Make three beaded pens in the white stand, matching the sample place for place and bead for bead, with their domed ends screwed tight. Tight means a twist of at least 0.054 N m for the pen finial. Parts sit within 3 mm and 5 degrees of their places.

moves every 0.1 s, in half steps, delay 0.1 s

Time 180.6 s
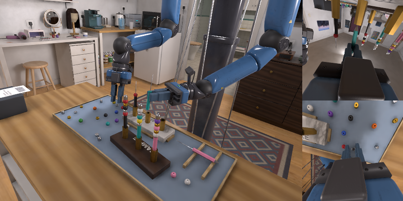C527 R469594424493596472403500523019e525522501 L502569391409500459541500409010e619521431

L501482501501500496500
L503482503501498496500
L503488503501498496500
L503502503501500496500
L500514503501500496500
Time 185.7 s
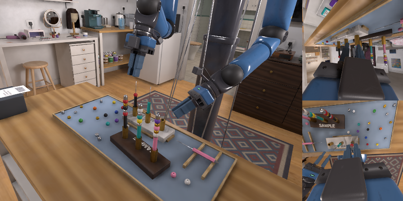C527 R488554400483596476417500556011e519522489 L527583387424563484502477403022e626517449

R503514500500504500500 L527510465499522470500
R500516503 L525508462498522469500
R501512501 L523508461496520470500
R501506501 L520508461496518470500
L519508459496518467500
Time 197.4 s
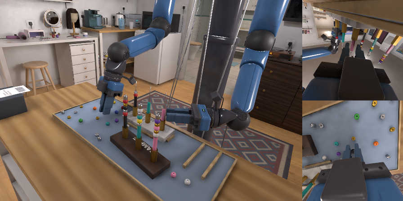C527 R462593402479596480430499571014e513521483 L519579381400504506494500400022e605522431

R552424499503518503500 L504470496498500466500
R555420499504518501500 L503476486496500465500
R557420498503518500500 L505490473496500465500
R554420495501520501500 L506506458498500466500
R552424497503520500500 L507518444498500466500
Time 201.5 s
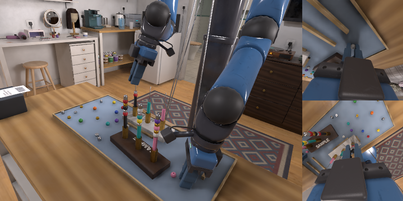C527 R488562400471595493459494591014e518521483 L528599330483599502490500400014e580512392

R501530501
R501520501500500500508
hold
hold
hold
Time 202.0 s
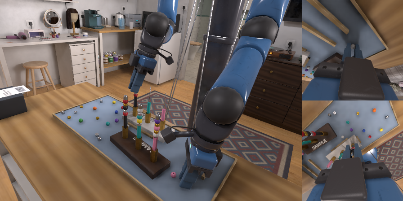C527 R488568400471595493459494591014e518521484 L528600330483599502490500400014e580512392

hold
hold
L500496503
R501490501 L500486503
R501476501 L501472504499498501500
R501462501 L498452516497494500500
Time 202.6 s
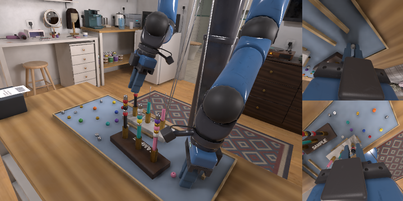C527 R488568400471595493459494591022e518522484 L528598330483599502490500400014e581512393

R500456503 L492434532497492500500
R493470501500502497500 L486430555497490500500
R484490501501502496497 L482436573497490500500
R470516501502504493500 L477440583496490499500
R455540499502504490500 L476440584496490499500
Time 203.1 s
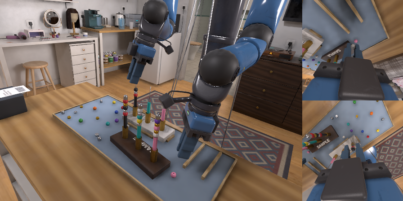C527 R486560400473596494460494591022e518521482 L525582341483598497498497400014e586518406

R443556496502506487500 L476442584497490500500
R435564496502508484500 L477442583497490500500
R432568499502508484500 L477442583497490500500
R431568497502506484500 L476442582497490500500
R434566498502506484500 L479448576497492500500
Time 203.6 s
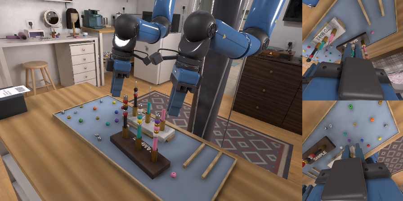C527 R470575399485599497465497594019e511519475 L519565364484598491508493401014e592521418

R438562496502508484500 L482454568497492500500
R451554498502506487500 L486466552500494500500
R463546499500504492500 L491478534500496500500
R480534500500504494500 L495496518500496500500
R496520501 L500510508500496500500
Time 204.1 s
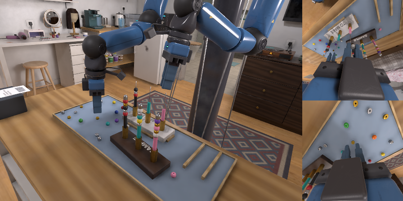C527 R455592398499600500470500595019e499514464 L514554379484598488514490401014e592522422

R501508501 L501516504
L503514503
R501498501 L503508503
hold
hold
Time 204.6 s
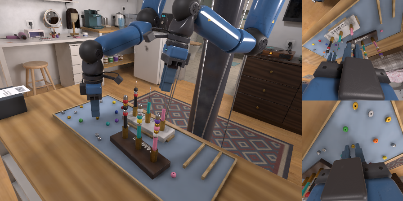C527 R454595398500600500471500596019e498513463 L514557381484598488516490402014e593522422

hold
hold
R503510503 L500504500
R503520503 L499508499
R501522501 L500508500
R501518501500500500490 L501508501
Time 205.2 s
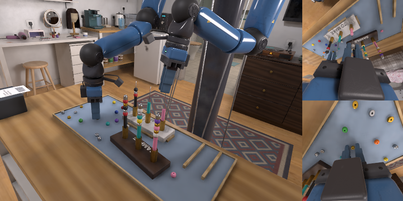C527 R454598398500600500471500596019e497512462 L514559380484598488516490402014e593522422

R503510503 L503508503
L503506503
hold
L501502501
hold
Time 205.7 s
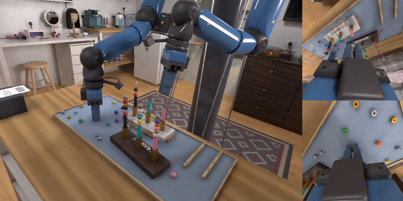C527 R454600398500600500471500596011e497512461 L514560380484598488516490402014e594522423

hold
hold
hold
L501506501
L501516501
L501532501
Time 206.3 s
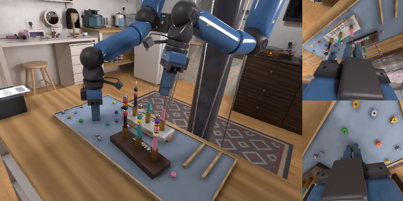C527 R454600398500600500471500596011e497512461 L514562380484598488516490402014e594522423

L501544501
L501546501
L501542501
L501530501
L503518503499500501509
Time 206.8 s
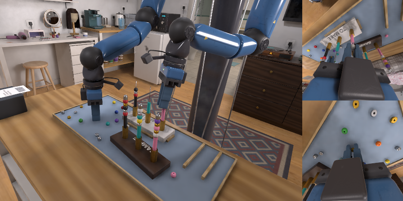C527 R454600398500600500471500596011e497512461 L514573380485598488516490402014e595522423

hold
hold
hold
L500500500
hold
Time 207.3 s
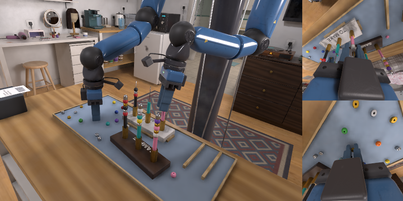C527 R454600398500600500471500596011e497512461 L514574380484598487516490402023e596522424

L501498501
L501486501
L501472501
L501452501
L501438501
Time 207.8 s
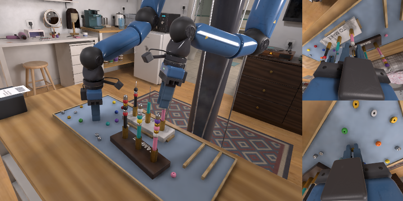C527 R454600398500600500471500596011e497512461 L514570380484598487516490402023e595522424

L501440501499504499500
L501450501497510497500
L500464500494520494500
L501474499492528494500
L501482499489532494500
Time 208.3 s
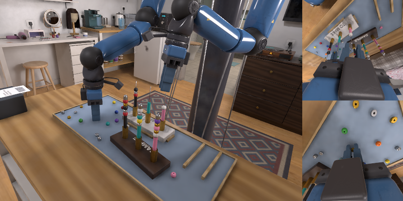C527 R454600398500600500471500596011e497512461 L514556380485598486504486401023e593522422

L501484499487534493500
L501486499489534491500
L501486496490534493500
L501488496489534494500
L502492493489534494500
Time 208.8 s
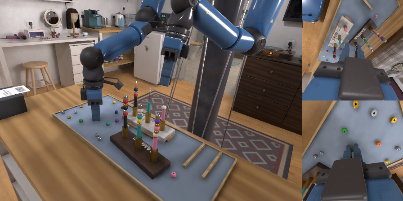C527 R454600398500600500471500596011e497512461 L514552379486597480471477407023e592521422

L502498490489534491500
L503500486487534493500
L503506483489534494500
L505512479489534494500
L506518475489534494500
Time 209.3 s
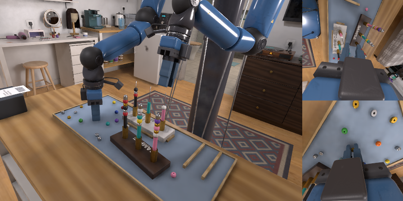C527 R454600398500600500471500596011e497512461 L514552375485595474441470425023e592522422

L506522472489534494500
L505526470489534491500
L506526469487532493500
L506528469489534494500
R501496501 L506528469489534494500
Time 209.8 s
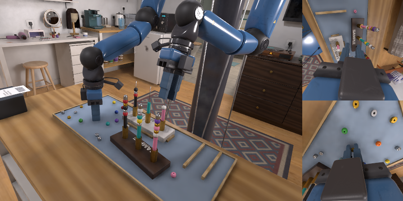C527 R454600398500600500471500596011e497512461 L515559366482594470419468451023e595522423

R501488501 L506528469489534494500
R504474501 L506528469487534493500
R513454499 L506528469487534493500
R527438496 L508526470489534494500
R548432489 L508526470489534494500
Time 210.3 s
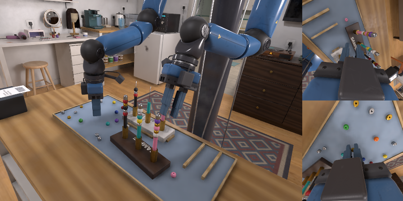C527 R456592398500600500471500596011e499513463 L516567357478592467406471484023e596522422

R568436481 L505528470487534493500
R578442477 L505528470487532493500
R582444476 L506528469489532494500
R584446477 L505528470489534494500
R582446479 L506526472489534494500
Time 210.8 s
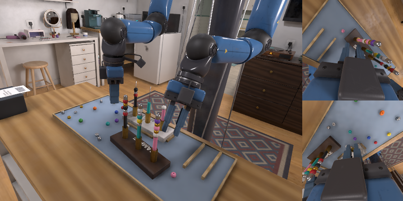C527 R475575392499600500471500596011e507516467 L518575348472589465404477518023e596522421

R582446479 L506526472490534493500
R584444477 L506528472487534493500
R582444476 L506528472487534493500
R581446477 L506528472489534494500
R578448477 L506528472489534494500
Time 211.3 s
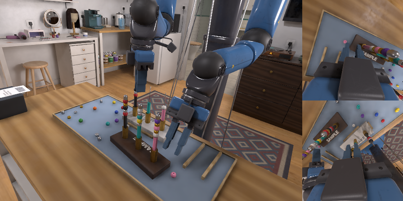C527 R497560386499600500471500596011e513516464 L519583339467588466415487551023e594521418

R572452480 L506528475487534493500
R558464485 L505528479489532491500
R545476489 L503530486490530493500
R528500495 L501522496493522496500
R517520497 L501514501496514499500
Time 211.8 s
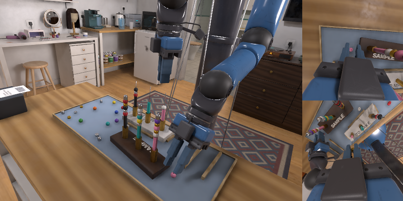C527 R513550381499600500471500596011e518514459 L520592333462587468433498575023e592521413

R507528502 L501506501
R501528501
R501522501
R501516501
hold
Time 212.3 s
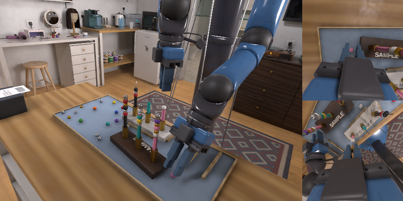C527 R514557380500600500471500596011e519514459 L520593333461586468437500577023e592520413

hold
hold
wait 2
R503504503
R503508503
R500508503
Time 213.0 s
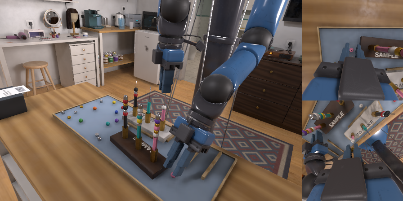C527 R515559380500600500471500596011e519515460 L520593333461587468436500577023e592520413

R499508501
R499508501
R500506503
R500504503
hold
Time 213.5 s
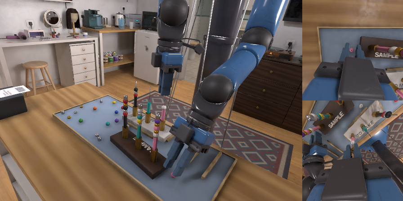C527 R514561380500600500471500596011e519515460 L520593333461587468436500577023e592520413

hold
hold
R501510501
R503522503
R503536503
R503544500
